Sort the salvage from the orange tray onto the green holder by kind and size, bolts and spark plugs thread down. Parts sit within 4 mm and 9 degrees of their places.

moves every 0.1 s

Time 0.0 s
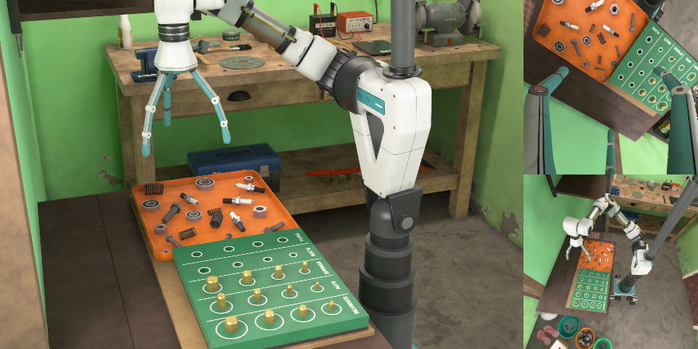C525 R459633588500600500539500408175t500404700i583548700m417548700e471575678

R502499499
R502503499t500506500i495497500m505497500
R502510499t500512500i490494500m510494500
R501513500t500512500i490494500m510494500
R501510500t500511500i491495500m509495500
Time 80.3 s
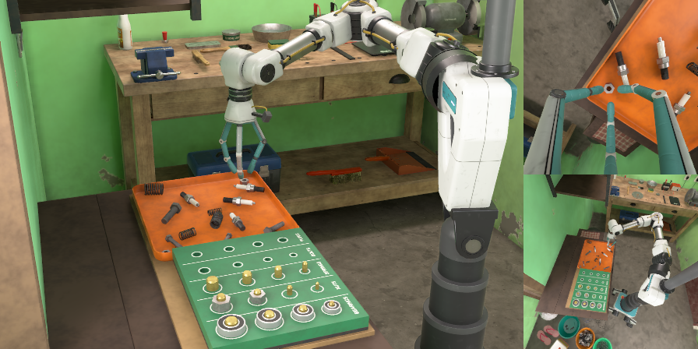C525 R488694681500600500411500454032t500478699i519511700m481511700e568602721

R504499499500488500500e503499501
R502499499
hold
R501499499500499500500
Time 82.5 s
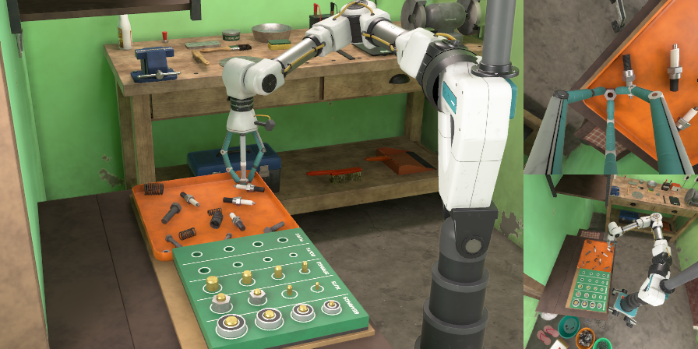C525 R489700681500600500415500447020t500482699i514508700m486508700e568603721

Rt500499500m505498500
Rt500503499i495497498m503499499
Rt500510498i488493496m509495496
Rt500514496i482490493m515492493
Rt500510497i486492495m512493495
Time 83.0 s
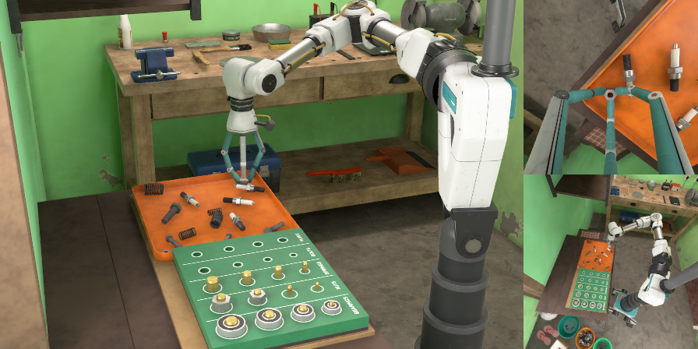C525 R489701681500600500415500447017t500484699i513508700m488507699e568603721

hold
hold
R501492499
R501485497
R502478490
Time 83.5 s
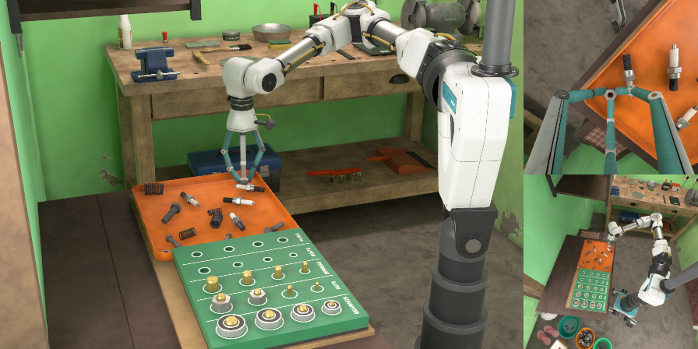C525 R489699681500600500415500447017t500484699i513508700m488506699e568603721

R504475479
R507473462e493488496
R511472446e484485491
R513473434e477484487
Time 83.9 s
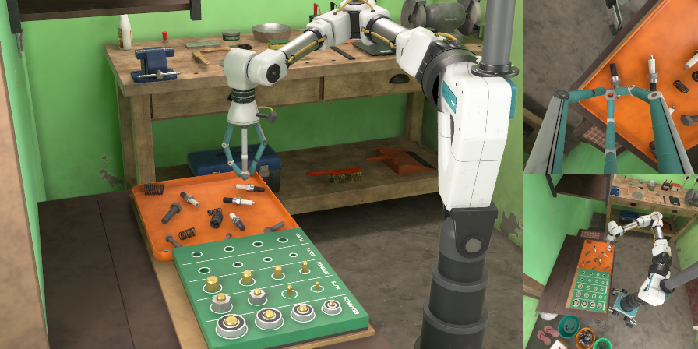C525 R490691671500600500415500447017t500484699i513508700m488506699e566600720

R514476428e472484484
R514480426e468483480
R514483426500500500500e465481476
R515486425
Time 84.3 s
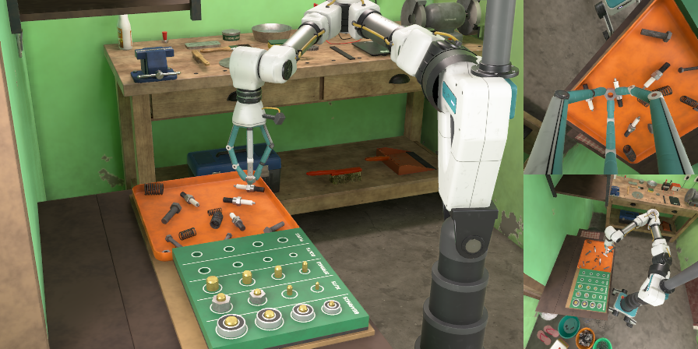C525 R494685649500600500415500447017t500484699i513508700m488506699e555594714

R515487425
R515489424i486492495m512494496
R515491424e458485459
R515492424e458485454
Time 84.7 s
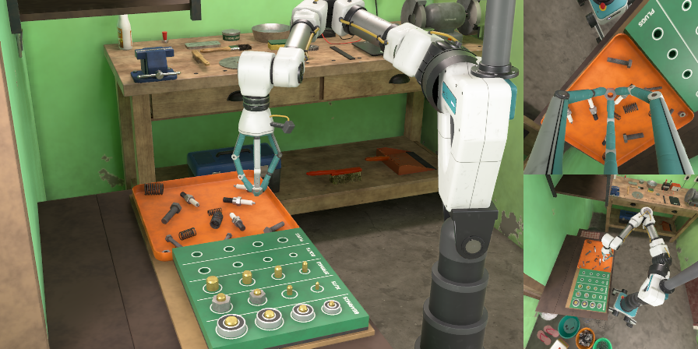C525 R499681625500600501415500447017t500484699i513508700m488507699e542588702

R514493424e459485450
R515494424
R515495424
R515496425500500500500
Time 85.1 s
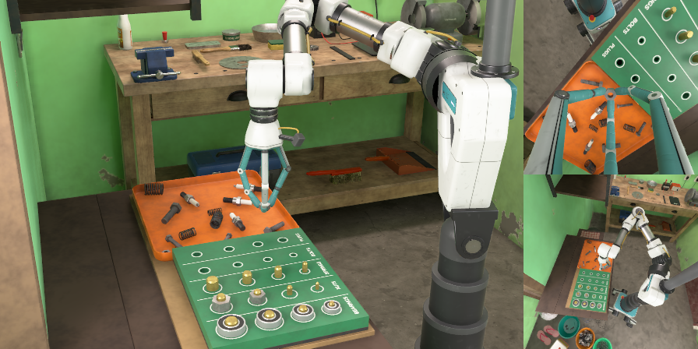C525 R503679601500600501415500447017t500484699i513508700m488507699e528583684

R515497424e468493438
R515499424e471495435
R515500424e475497433
R514503424e478502432
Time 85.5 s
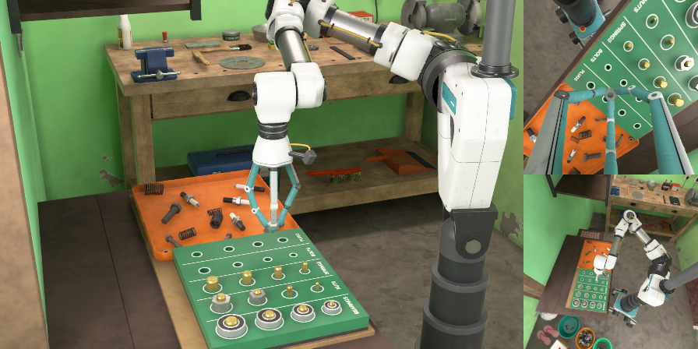C525 R507679577500600501415501447017t500484699i513508700m488507699e518581663

R514505424e482504431
R515509425
R514512427
R513515436
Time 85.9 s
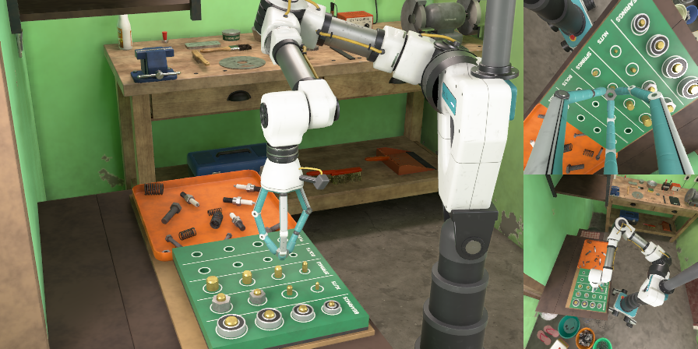C525 R511682553500600502415501447017t500484699i513508700m488507699e512583639

R510517449i486493494m513495495
R507513468
R504507484
hold
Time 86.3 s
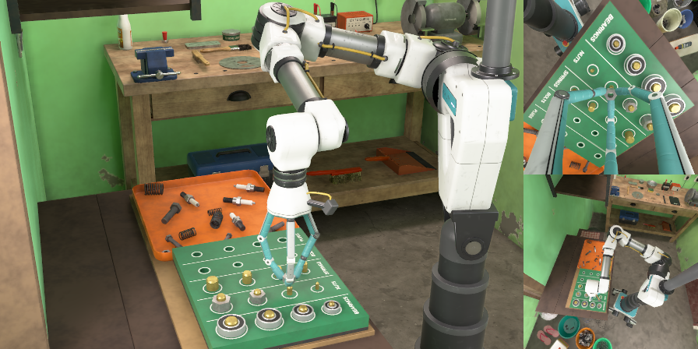C525 R514686540500600501415501447017t500484699i513508699m489507699e511587627

hold
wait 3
R501500499
hold
hold
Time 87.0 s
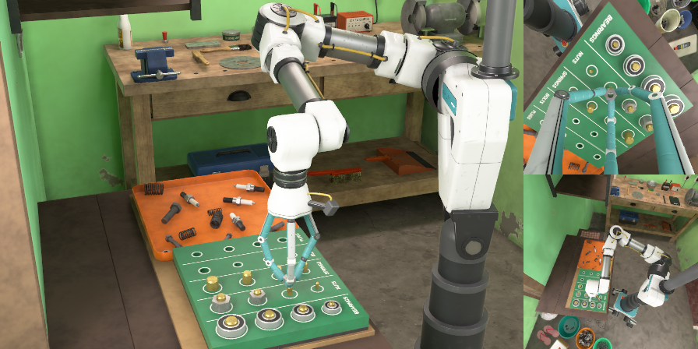C525 R514687539500600501415500447017t500484699i513508699m488507699e511587627

R502502499
R502504499
R502507499
R501508499
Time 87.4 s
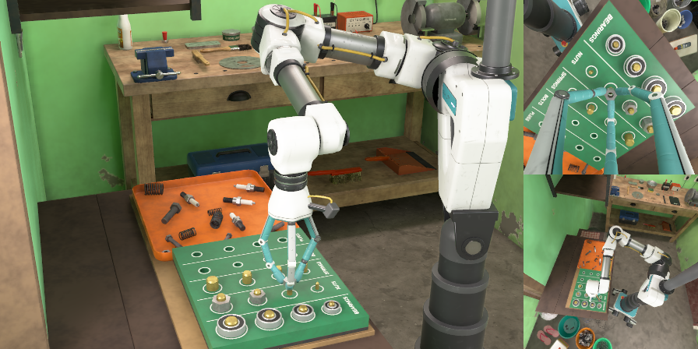C525 R514688539500600501415500447017t500484699i513508699m488507699e511588626

R501509499e499504498
R501510499e499504498
R501510499e499505497
R501510499t500506498i489494497m510496497e499505499
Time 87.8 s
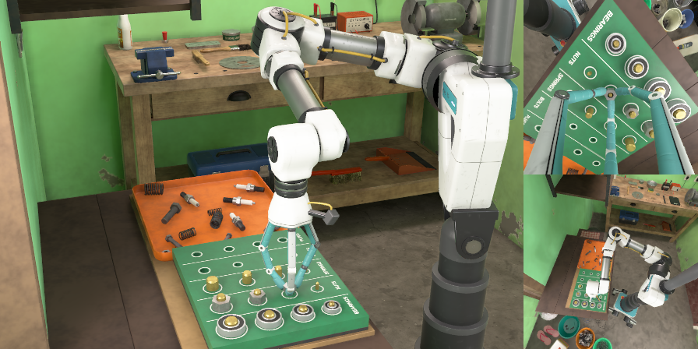C525 R514692539500600501415500447017t500484699i513508699m488507699e510589626

R501507499t500502499i496498499m503499499
Rt500499500i501500500m499500500
Rt500499500i501501500m499500500
Rt500498500i502501500m499501500
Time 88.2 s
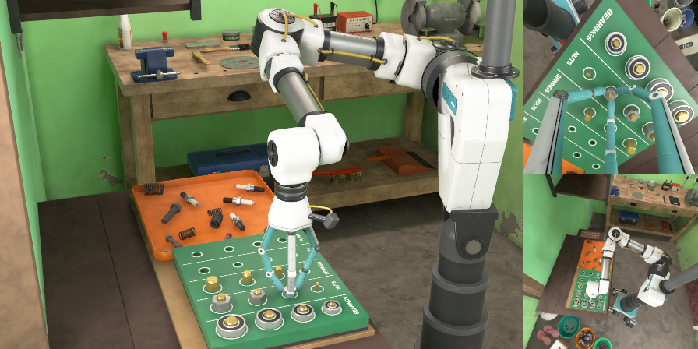C525 R514693539500600501415500447020t500482699i514509700m487508700e510590625

Rt500498500i502501500m498501500
Rt500496500i505503500m495503500
Ri506502500m495503500
Ri505502500
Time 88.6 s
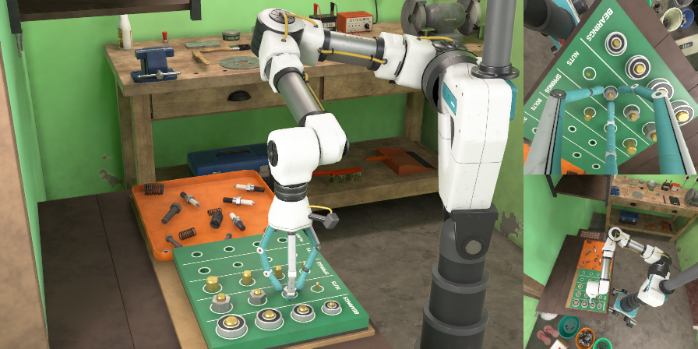C525 R514693539500600501415500447030t500478699i519511699m482511700e510590625

Ri504501500
Ri501500500
Ri499499500
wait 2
R501490499
R500481500
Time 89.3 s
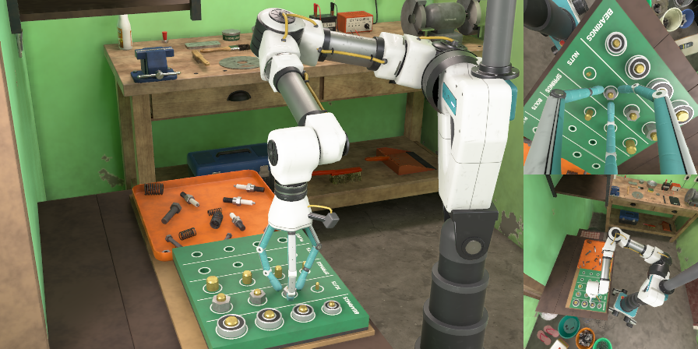C525 R514692539500600501415500447031t500478699i519511699m481511700e510590625

R494474503500499500500
R485474508500498500500
R470477517500496500500
R457480525500495500500t500497500i503502500m497501500
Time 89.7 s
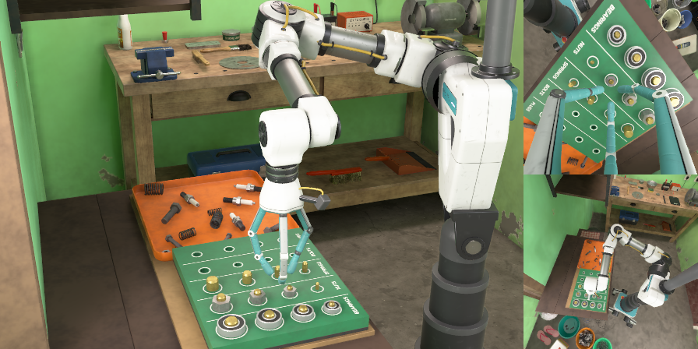C525 R508684543500600500417500444031t500478699i519511699m481511700e511586629

R447486531500495500500t500491500i508504500m492504500e500500529
R443491534500494500500t500486500i512507500m488507500e500504530
R442497534500494500500t500485500i513508500m486508500e500506526
R442501534500494500500e499511523
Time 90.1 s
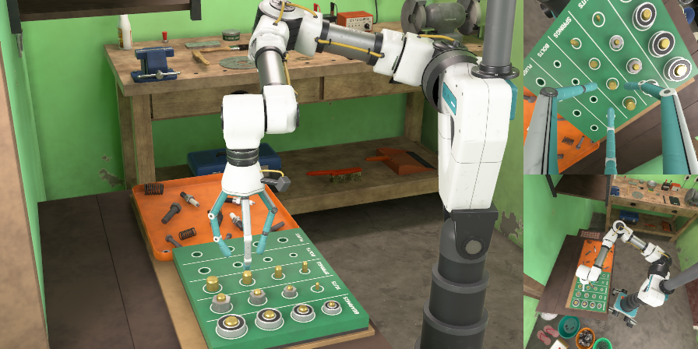C525 R490682553500600500421500439064t500461699i533519699m467519700e511587639

R441504534501494501500e499512518
R441506535501494501500e498514514
R442509534500494501500e498517513
R442511534500494501500e497517508
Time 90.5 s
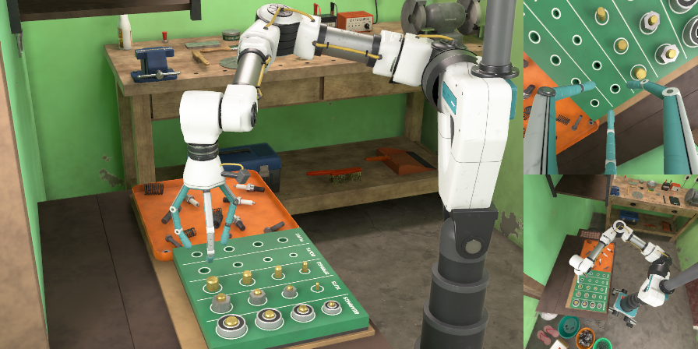C525 R471684565500600500425500434069t500459699i535521699m464521700e511591645

R443513534500494501500
R443515534500494501500
R444517533500494501500
R446520532500494500500
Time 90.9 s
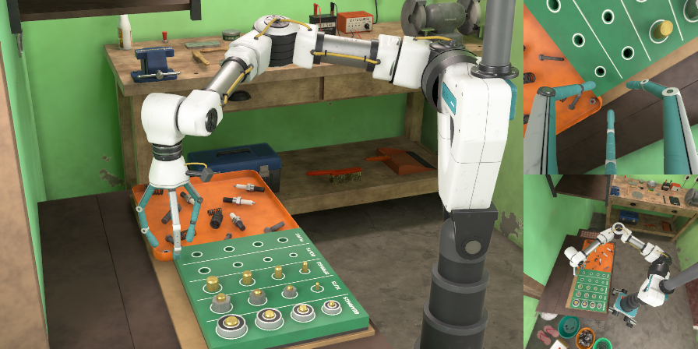C525 R452689576500600500429500429069t500459699i535521699m464521700e510597646

R452520528500495501500e496522489
R462519522501496501500
R476513514501497501500
hold
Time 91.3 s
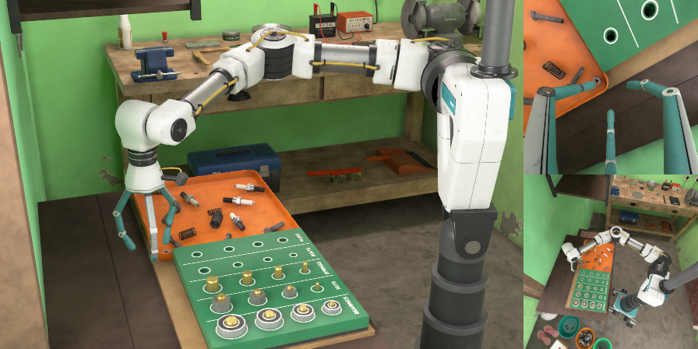C525 R440695583501600500433500426069t500459699i535521699m464521700e509604643

hold
hold
hold
R504503495
R506506491
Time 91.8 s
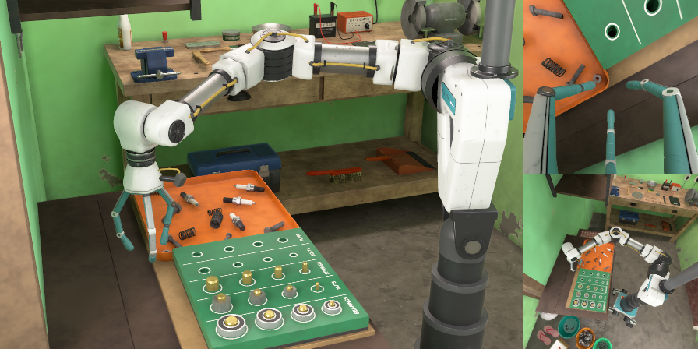C525 R440696583500600500433500426069t500459699i535521699m464521700e508604642

R506509491
R504508494
R502507498
R502506500
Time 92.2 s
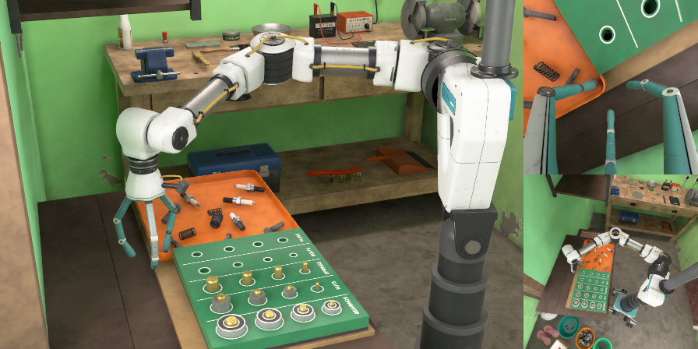C525 R441699581500600500433500426069t500459699i535521699m464521700e508606641

R504504502
R506502504
R507501506t500499501
R508501507
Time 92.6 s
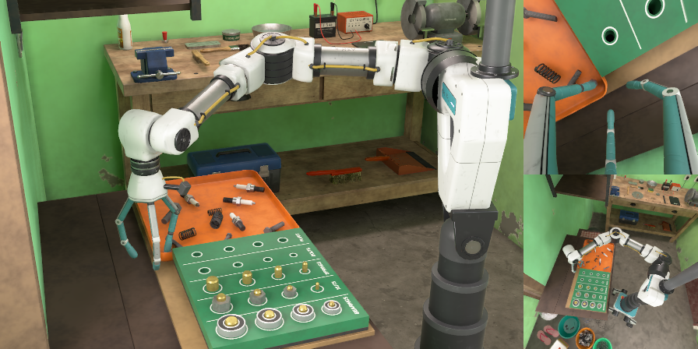C525 R442699582500600500433500426068t500460699i535521699m464521700e508606643

R508500507t500498501
R508500507
R506494505t500497500
R504488502
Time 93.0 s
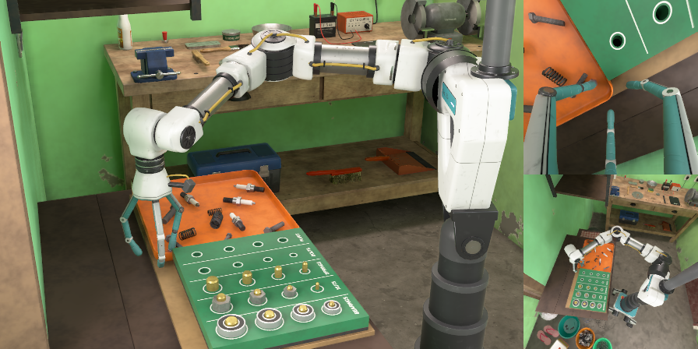C525 R444699585500600501433501426069t500459700i535521699m464521700e509606646

R502486500
hold
Rt500501500
hold
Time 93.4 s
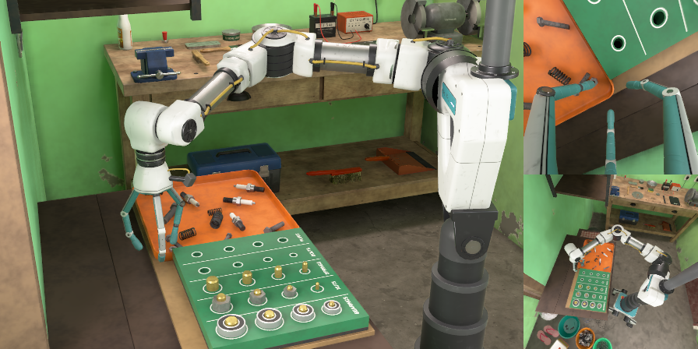C525 R444696585500600500433500426070t500458699i535521699m464521700e509604647

hold
R502495499500496500500t500505500i495497500m505497500e501496500
R502491500500492500500t500511500i491494500m510494500
R503486501500485500500t500512500i490494500m511494500
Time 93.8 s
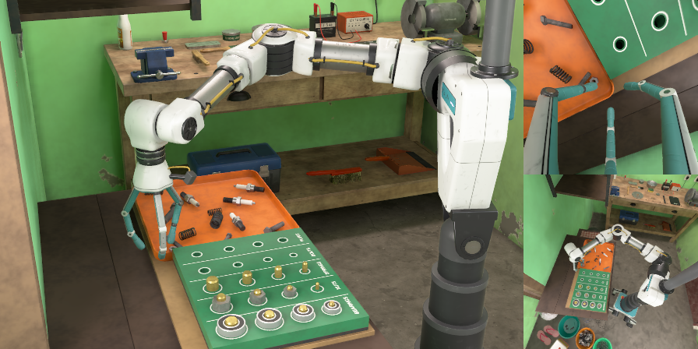C525 R444695585500600500437500422054t500466700i529517699m471517700e509603648

R504484503500480500500t500512500i490494500m511494500
R505483504500477500500t500512500i490494500m510494500
R506484505500476500500t500504499i495497499m505497499
R507487506500475500500t500501500i499500500m501499500
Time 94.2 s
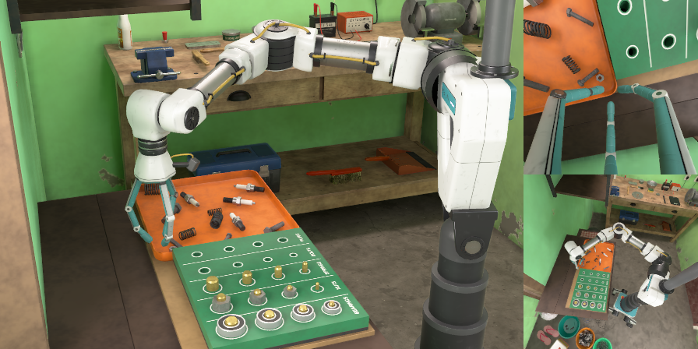C525 R446690586500600500458500409031t500477699i519511699m482511699e510601650

R508491507500475500500t500501500i499500500m501499500e503495511
R509495508500475500500t500507499i492496498m508495498
R509498508500475500500t500501500i499499500m502499500
R509502508501475500500t500502500i498498500m503498500
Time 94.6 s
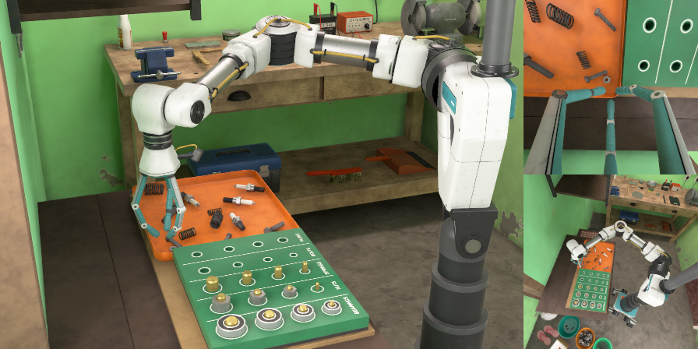C525 R448688589500600500484500401024t500480699i516509698m485508699e511599654

R509505507501475500500t500499501i502501501m497502501
R508509506500475500500
R507511506500476500500
R505512504500478500500
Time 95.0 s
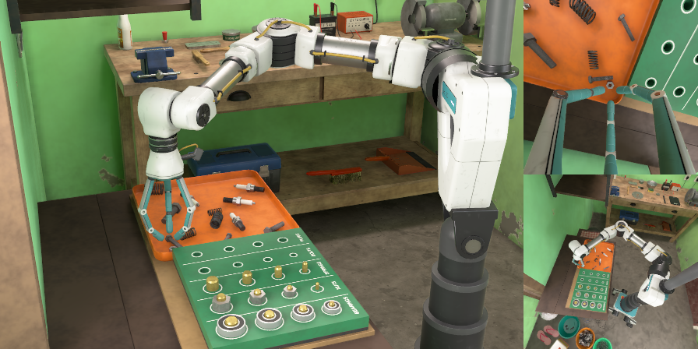C525 R450692592500600500512500401026t500480700i517510699m483510699e512601658

R504511502500482500500
R502507501500488500500
Re500500500
hold
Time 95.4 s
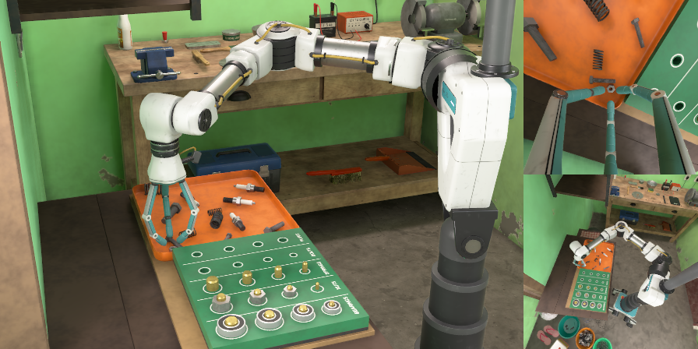C525 R451694592500600500525500403026t500480700i517510699m483510699e512603659

hold
hold
hold
R501504499500498500500
R501509498500496500500
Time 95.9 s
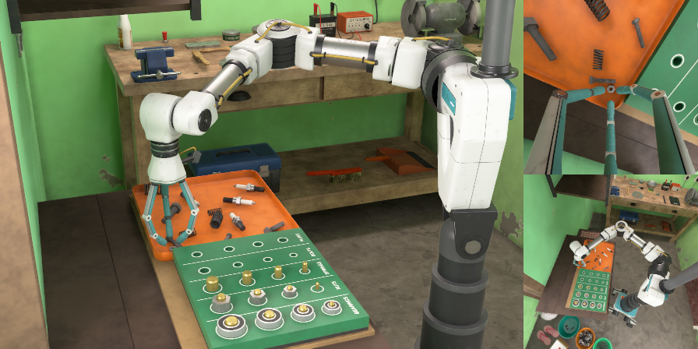C525 R451694592500600500525500403026t500480700i517510699m483510699e512603659

R501513499
R501514499
R501512499
R501510499
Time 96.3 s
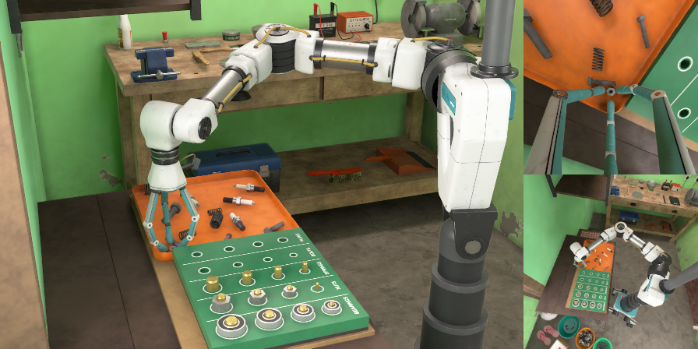C525 R451699592500600500529500404026t500480700i517510699m483510699e512605658

R501506499
hold
hold
Rt500503500i499499501m502499500
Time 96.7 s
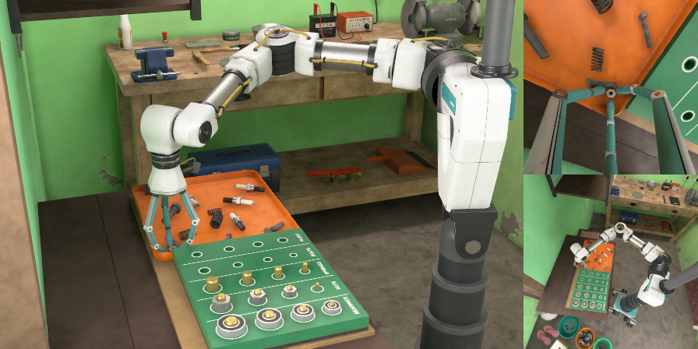C525 R451701592500600500529500404026t500481700i517510699m483510699e511606658

Rt500505500i497498501m504498500
Rt500505500i496498500m504498500
Rt500505500i495497500m504498500
Rt500505500i495497500m504498500
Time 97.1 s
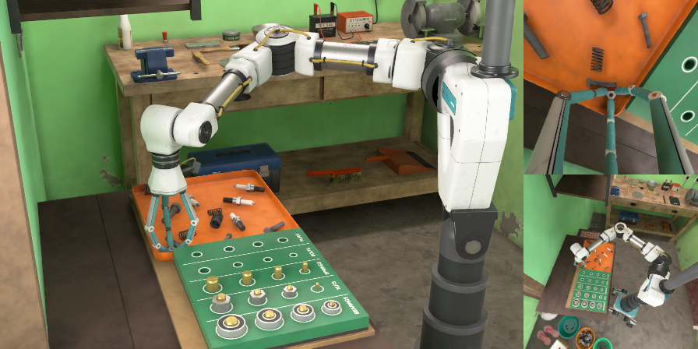C525 R451701592500600500529500404015t500487700i513507700m488507699e511606658

Rt500505500m504498500
Rt500502499i498499499m501499499
Rt500506497i491495496m508495496
Rt500511495i485491493m514491493
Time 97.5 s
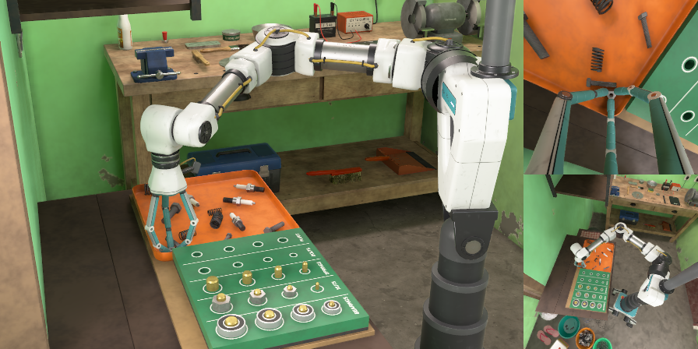C525 R451701592500600500529500404013t500488699i512507699m489507699e511606658

Rt500514495i482489493m517490493
hold
hold
R501492499i483490493
R502485498
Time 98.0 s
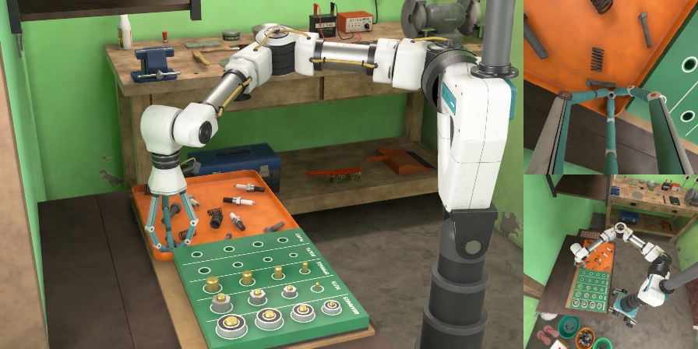C525 R451701592500600500529500404011t500489699i511507699m489506699e511606658

R507477495
R515472490
R529469482e503480504
R543468473e504478505
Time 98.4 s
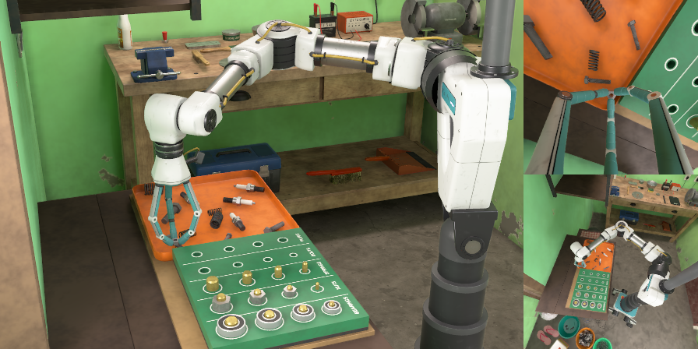C525 R454693590500600500528500404011t500489699i511507699m489506699e512602660

R553469466e503476501
R560474463
R562478461500500500500
R563483461
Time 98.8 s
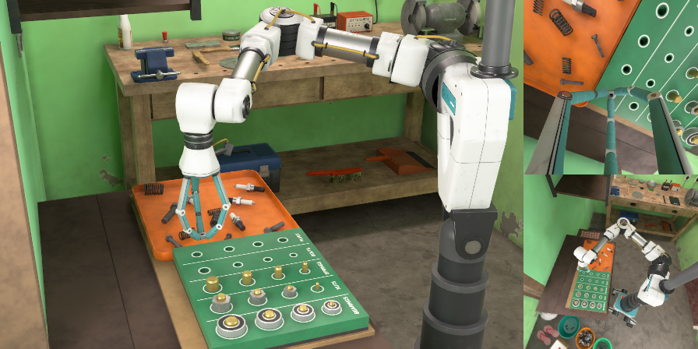C525 R471684579499600500529500404011t500489699i511507699m489506699e513595660

R564487460e499486487
R564490460
R565492460
R565495459
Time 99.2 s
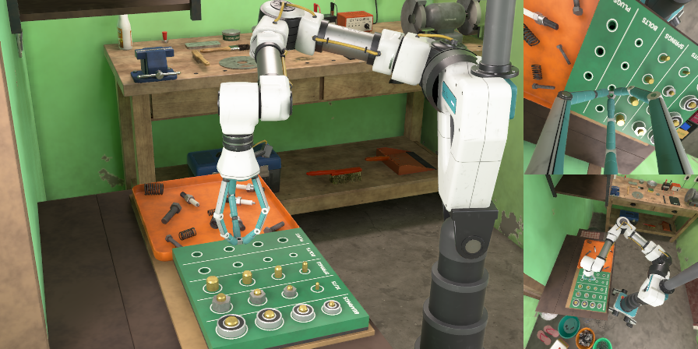C525 R492681566499600500529500404011t500489699i511507699m489506699e512590654

R565499460
R564502460e495497467
R564508460e495499463
R562512461499500500500e496500461
